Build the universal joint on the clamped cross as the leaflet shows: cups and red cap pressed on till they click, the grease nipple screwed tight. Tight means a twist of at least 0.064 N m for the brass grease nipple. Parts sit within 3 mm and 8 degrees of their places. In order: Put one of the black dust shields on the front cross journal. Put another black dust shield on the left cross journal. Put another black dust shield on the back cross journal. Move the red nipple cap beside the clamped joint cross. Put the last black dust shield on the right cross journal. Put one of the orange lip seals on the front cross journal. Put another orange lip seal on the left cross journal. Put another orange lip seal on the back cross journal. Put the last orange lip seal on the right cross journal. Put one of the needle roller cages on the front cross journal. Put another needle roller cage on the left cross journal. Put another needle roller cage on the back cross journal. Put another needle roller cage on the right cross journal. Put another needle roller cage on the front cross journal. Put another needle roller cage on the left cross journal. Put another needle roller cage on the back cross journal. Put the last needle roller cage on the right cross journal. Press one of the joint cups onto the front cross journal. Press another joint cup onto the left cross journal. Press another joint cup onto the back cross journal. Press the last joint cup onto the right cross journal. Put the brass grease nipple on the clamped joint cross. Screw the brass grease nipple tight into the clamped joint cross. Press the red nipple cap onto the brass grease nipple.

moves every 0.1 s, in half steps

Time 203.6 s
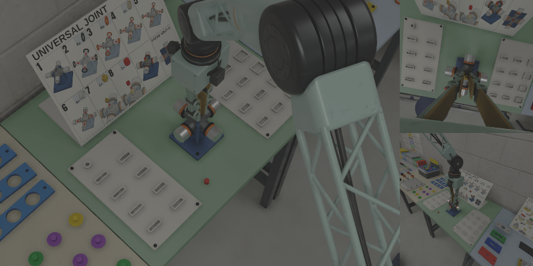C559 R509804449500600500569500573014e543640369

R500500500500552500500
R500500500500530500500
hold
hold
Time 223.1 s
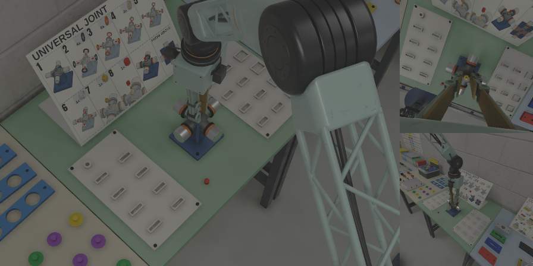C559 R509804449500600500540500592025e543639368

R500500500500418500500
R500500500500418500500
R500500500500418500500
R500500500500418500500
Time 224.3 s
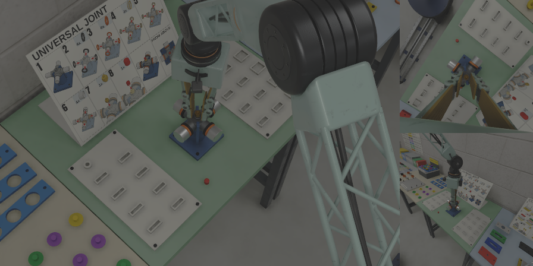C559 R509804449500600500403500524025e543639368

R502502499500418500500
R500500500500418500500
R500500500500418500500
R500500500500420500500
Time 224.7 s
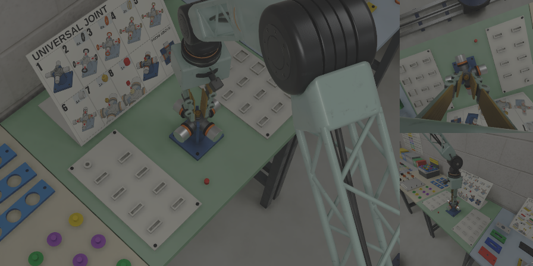C559 R509804449500600500409500458025e543640368

R500500500500420500500
R500500500500418500500
R500500500500418500500
R500500500500418500500
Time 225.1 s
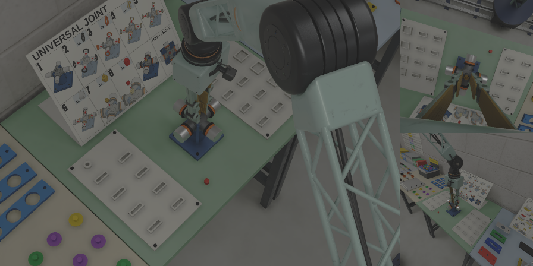C559 R510804449500600500449500414025e543640368

R500500500500418500500
R500500500500418500500
R500500500500418500500
R500500500500418500500
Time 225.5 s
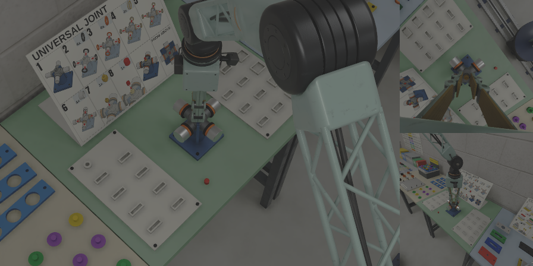C559 R509804449500600500507500400025e543640369

R500500500500418500500
R500500500500418500500
R500500500500418500500
R500500500502418499500
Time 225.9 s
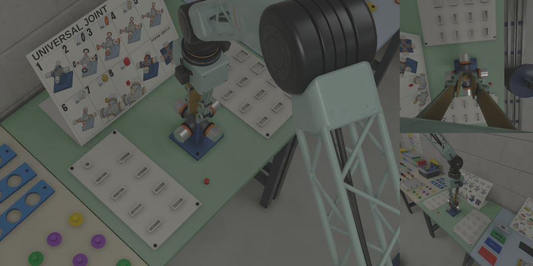C559 R510804449500600500562500422025e543640369

R500500500502422499500
R500500500500440500500
R501500502500462500488
R500500500500482500500
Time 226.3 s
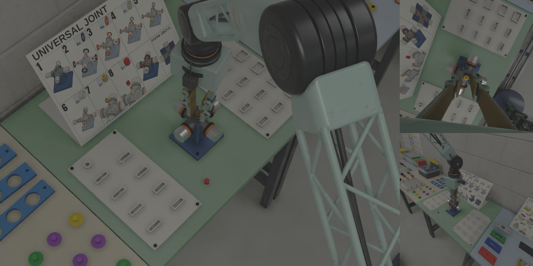C559 R510804449500600500590500456025e543640368

hold
R500500500
hold
hold
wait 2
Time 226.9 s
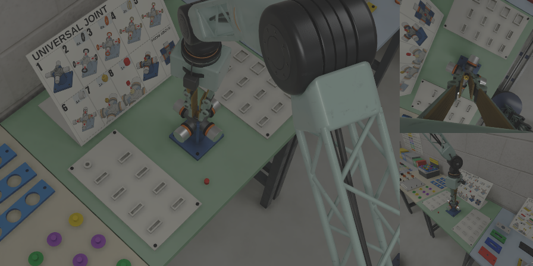C559 R509804449500600500591500458014e543639368

R500500500500518500500
R500500500500538500500
R500500500500558500500
R500500500500574500500
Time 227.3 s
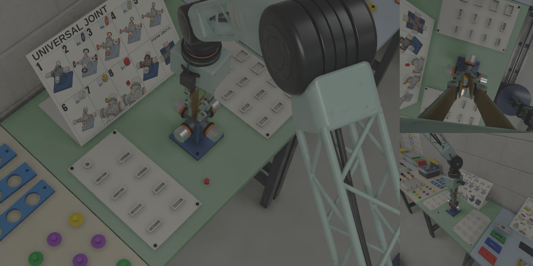C559 R509804449500600500578500438014e543640368

R500500500500582500500
R500500500500582500500
R500500500500582500500
R500500500500582500500
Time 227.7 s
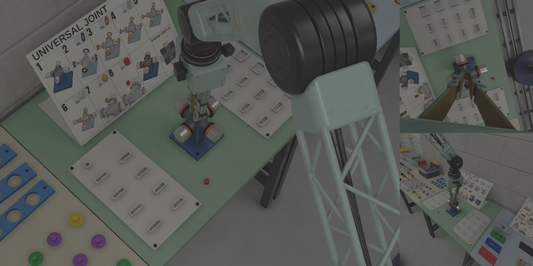C559 R509804449500600500529500404014e543640368

R500500500500582500500
R500500500500582500500
R500500500500582500500
R500500500500582500500
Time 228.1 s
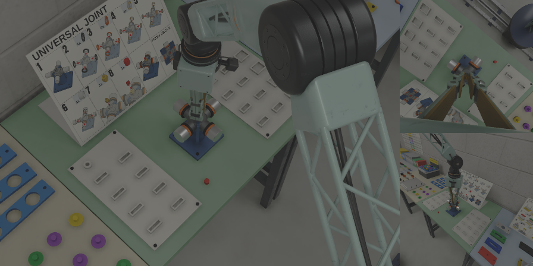C559 R509804449500600500470500405014e543640368

R500500500500582500500
R500500500500582500500
R500500500501582502500
R500500500501582502500
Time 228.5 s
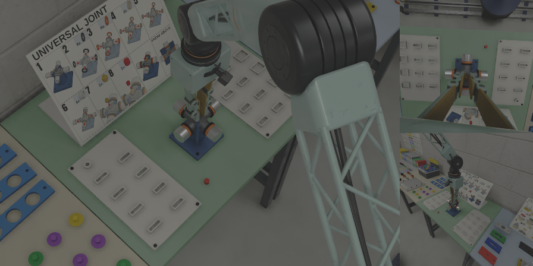C559 R509804449500600500421500439014e543640368

R500500500500582500500
R500500500499582498500
R500500500500582500500
R500500500501582502500
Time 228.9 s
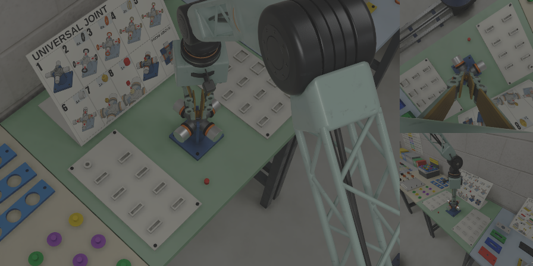C559 R509804449500600500400500494014e543640368

R500500500501582502500
R500500500498582501500
R500500500498580501500
R500500500500582500500
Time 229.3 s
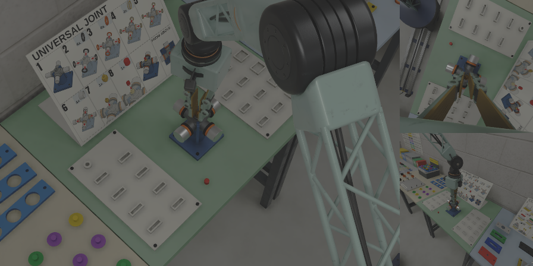C559 R510804449500600500414500552014e543640369

R500500500502582499500
R500500500500582500500
R500500500498582501500
R500500500500582500500
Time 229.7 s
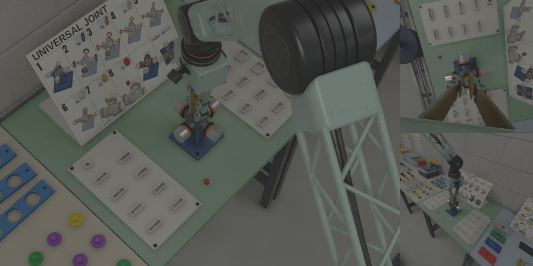C559 R510804449500600500459500591014e543640369

R500500500500582500500
R500500500501582502500
R500500500501582502500
R500498500500582500500
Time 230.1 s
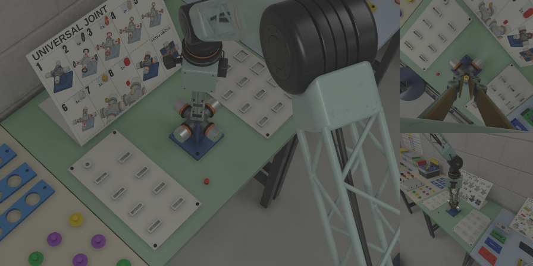C559 R510804449500600500510500599014e543640369

R500498500500582500500
R500500500500582500500
R500500500500578500500
R500500500500560500500
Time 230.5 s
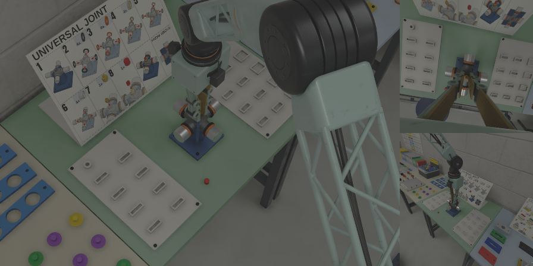C559 R510804449500600500570500572014e543640368

R500500500500538500500
R500500500500518500500
hold
hold
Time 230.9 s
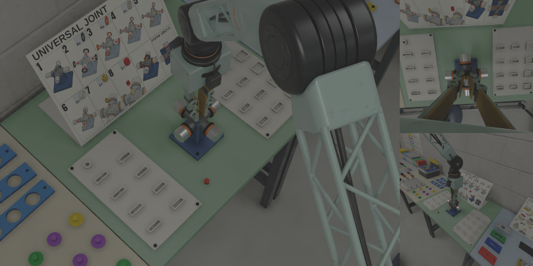C559 R510804449500600500582500558014e543640369

R500498500500500500510
hold
hold
hold
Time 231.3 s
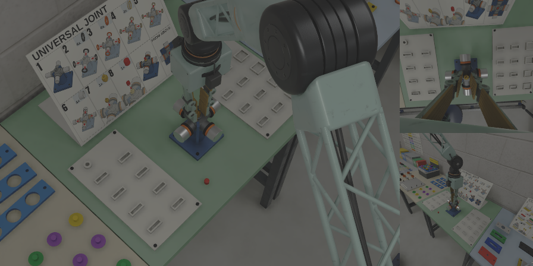C559 R510804449500600500582500558025e543639368

R500502500500496500500
R500502500500482500500
R500502500500464500500
R500500500500442500500
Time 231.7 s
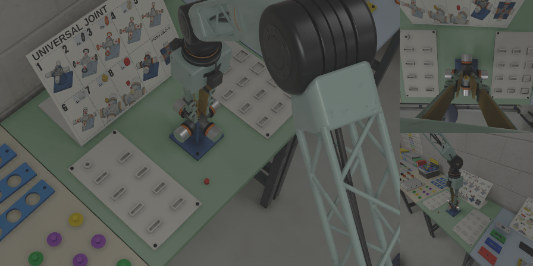C559 R510804449500600500576500565025e543640369

R500500500500426500500
R500500500500420500500
R500500500500418500500
R500500500500418500500
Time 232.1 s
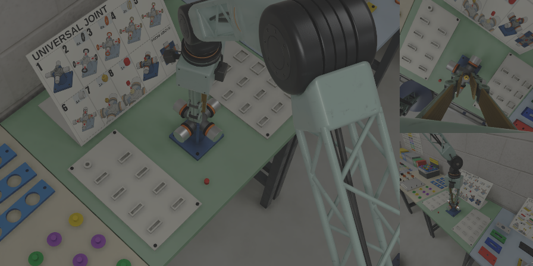C559 R510804449500600500526500597025e543640369

R500500500500418500500
R500500500500418500500
R500500500500418500500
R500500500500418500500
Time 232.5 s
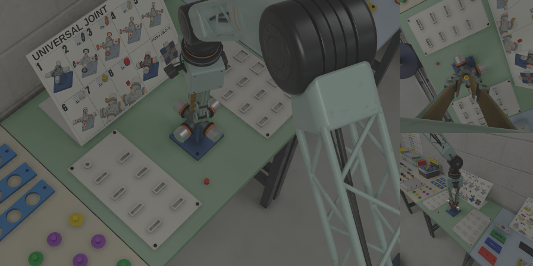C559 R509804449500600500466500594025e543640369

R500500500500418500500
R500500500500418500500
R500500500500418500500
R500500500500418500500
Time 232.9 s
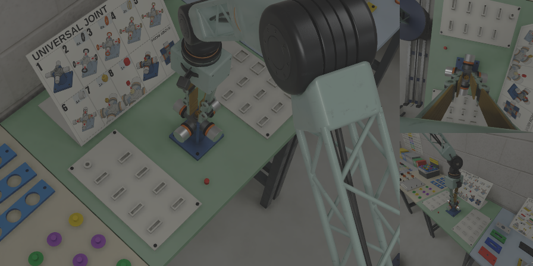C559 R509804449500600500423500564025e543640368

R500500500500418500500
R500500500500418500500
R500500500500418500500
R500500500500418500500
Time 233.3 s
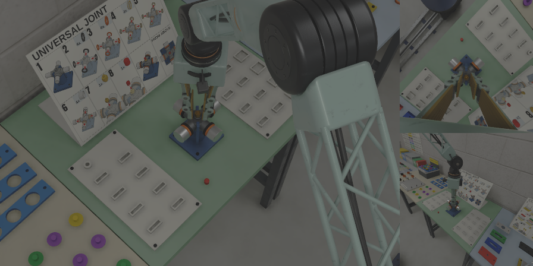C559 R509804449500600500400500509025e543640369

R500500500500418500500
R500500500500418500500
R500500500500418500500
R500500500500418500500
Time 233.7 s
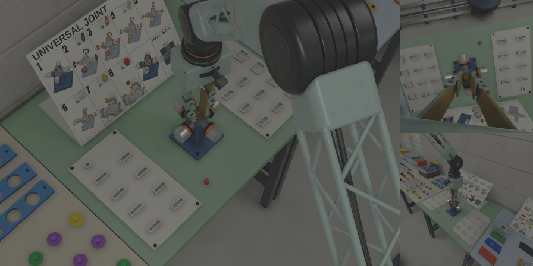C559 R509804449500600500417500444025e543640369

R500502500502418499500
R500502500502418499500
R500500500500418500500
R501498502500420500500
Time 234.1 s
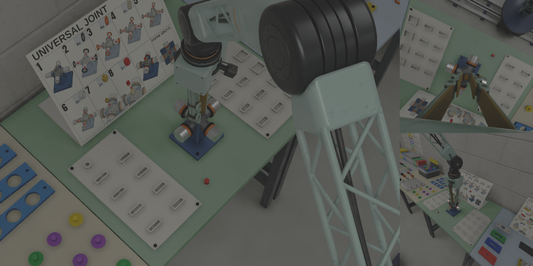C559 R509804449500600500463500407025e543640368

R500500500500420500500
R500500500500418500500
R500500500500418500500
R500500500500418500500
